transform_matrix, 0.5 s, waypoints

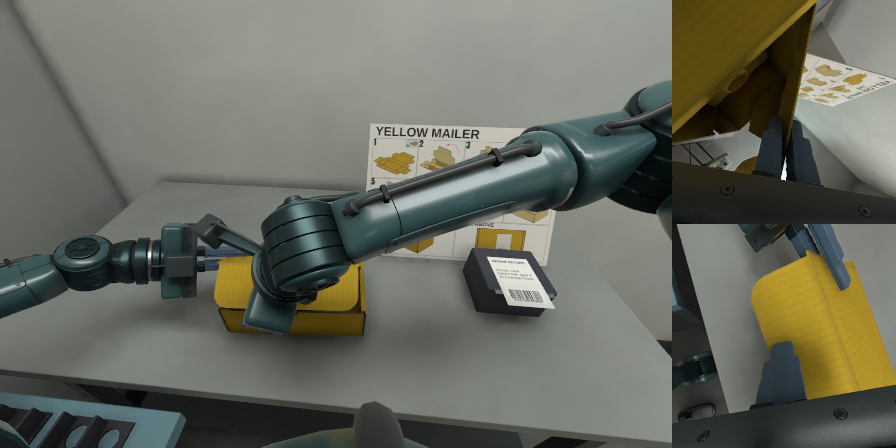R 343 142 150, 34 42 -84, 93 -5 35, 0. L 428 209 133, 45 -84 -30, 55 -1 84, 6. Base. Head 7 39. Camera 115 11 479, 77 10 -63, 12 -99 0
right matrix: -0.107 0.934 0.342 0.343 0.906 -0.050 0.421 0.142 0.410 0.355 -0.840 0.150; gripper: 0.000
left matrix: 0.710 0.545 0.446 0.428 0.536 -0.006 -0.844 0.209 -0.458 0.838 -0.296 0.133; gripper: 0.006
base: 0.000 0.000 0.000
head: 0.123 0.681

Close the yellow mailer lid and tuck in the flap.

right matrix: -0.107 0.932 0.347 0.375 0.907 -0.052 0.419 0.143 0.408 0.360 -0.839 0.129
left matrix: 0.714 0.549 0.435 0.426 0.522 -0.004 -0.853 0.207 -0.466 0.836 -0.289 0.135; gripper: 0.000
